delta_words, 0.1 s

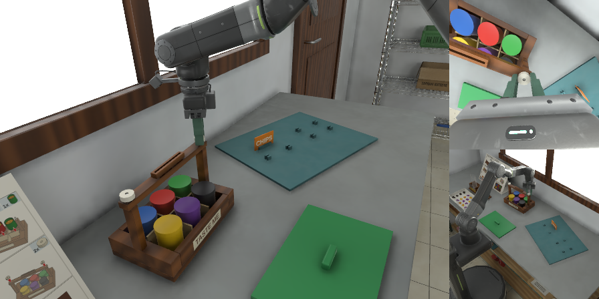R -79 333 682, 0 100 0, -2 0 100, 26. Base. Camera 526, -3 48 88, 100 5 0

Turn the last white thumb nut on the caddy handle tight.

R left 2 near 1 ccw 17 open 15 B500500500
